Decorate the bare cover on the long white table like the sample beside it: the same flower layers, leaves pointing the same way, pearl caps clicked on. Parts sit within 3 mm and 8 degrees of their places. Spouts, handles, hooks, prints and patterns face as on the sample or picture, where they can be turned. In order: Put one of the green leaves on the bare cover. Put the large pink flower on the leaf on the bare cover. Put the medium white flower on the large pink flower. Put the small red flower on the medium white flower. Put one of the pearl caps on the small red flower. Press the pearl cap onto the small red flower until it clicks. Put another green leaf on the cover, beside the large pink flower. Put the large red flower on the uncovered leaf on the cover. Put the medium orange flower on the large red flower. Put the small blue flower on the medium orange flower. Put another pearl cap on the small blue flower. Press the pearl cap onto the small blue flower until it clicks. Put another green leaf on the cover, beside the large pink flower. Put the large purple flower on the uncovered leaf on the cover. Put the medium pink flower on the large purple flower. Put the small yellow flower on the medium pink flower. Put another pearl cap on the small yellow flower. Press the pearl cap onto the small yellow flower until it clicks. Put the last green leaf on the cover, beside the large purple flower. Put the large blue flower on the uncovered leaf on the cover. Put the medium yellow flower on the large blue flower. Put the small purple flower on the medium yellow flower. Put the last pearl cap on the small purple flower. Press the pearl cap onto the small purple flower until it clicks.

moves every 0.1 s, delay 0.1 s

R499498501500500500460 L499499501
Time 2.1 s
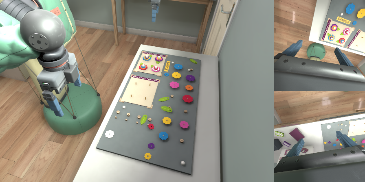C546 R450611339500600500521500598110e332603338 L526629515500600500479500402110e503593638

R500498502500502500460 L499499503
R501500503500505500460 L498500505
R505503507500510500460 L497503513
R511507511500515499460 L495507522
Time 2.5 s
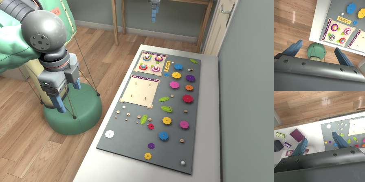C546 R451612339500600500528500596067e333602338 L526630517500600500479500402110e502593640

R517511516500519500465 L492512533
R521515519500520500500 L490515540
R523517520499520500500 L489516543
R524518521500521499500 L489515543
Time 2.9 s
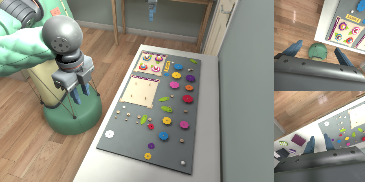C546 R460619346500600500554500584032e338597338 L523637532500600500479500402110e496598655

R524518520500520499500 L491512534e485506527
R523518519500520500500 L494508524500500500500
R523518520500520500500 L496504514
R524519521500520500500 L498502507
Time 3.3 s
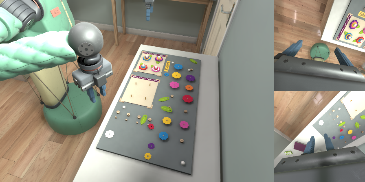C546 R468626353499600500574501567032e343593338 L520641543500600500479500402110e491599664

R524517521500520499500e529488501
R524517520500520499500e530492501
R523518521500520499500
R523517521500519500500
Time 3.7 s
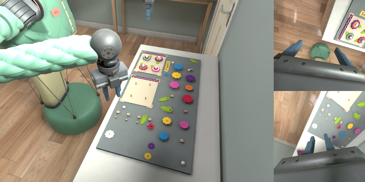C546 R481636363500600500592500540032e356587338 L520641543500600500479500402110e490600665

R524517521500520500500
R524517520500520500500
R524518521500520499500
R524518521500520499500
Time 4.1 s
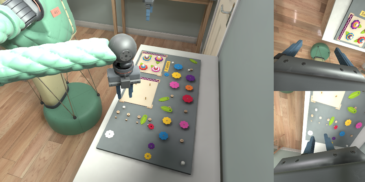C546 R491644371499600500599501511032e368583340 L520641543500600500479500402110e490600665

R523517520500520499500e536489508
R523517521500520499500e537489509
R524517521500520500500e539491510
R524518521500520500500e540494511
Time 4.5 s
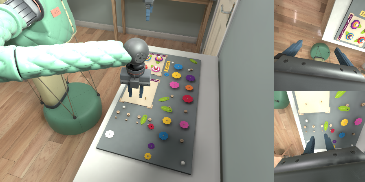C546 R501652379499600500598501482032e381579343 L520641543500600500479500402110e490600665

R524518521500520499500e540495512
R524518520500520499500
R524516520500520499500
R524518521500520500500e540509512
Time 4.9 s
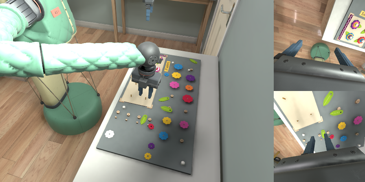C546 R512661388500600500589500454032e395577347 L520641543500600500479500402110e490600665

R523517521500520500500e537514511
R523519521500520500500
R524518520500520499500
R525517521500520499500
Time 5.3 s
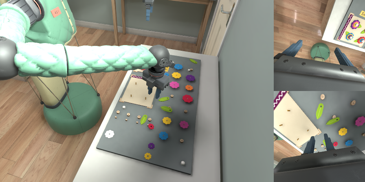C546 R522669396499600500571501430032e408581352 L520641543500600500479500402110e490600665

R523517520500520499500
R522517520500520499500
R518516515500520500500e531504517
R513512511500520500500
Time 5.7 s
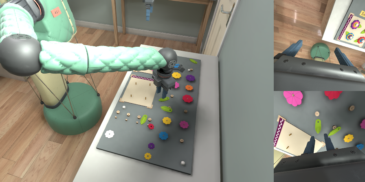C546 R532677404500600500548501412032e419582358 L520641543500600500479500402110e490600665

R506507507500516500500
R501504503500511499500
R500501501500507499500
hold
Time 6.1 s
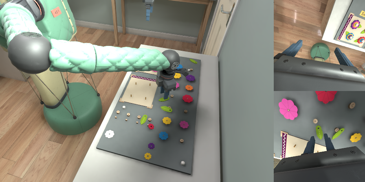C546 R534680405500600500531500405032e422583359 L520641543500600500479500402110e490600665

hold
hold
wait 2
R498496501 L498498501
hold
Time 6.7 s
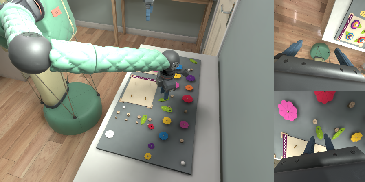C546 R534680405500600500531500405032e422583359 L520641544500600500479500402110e490600665

hold
L499498501
hold
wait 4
R499501500
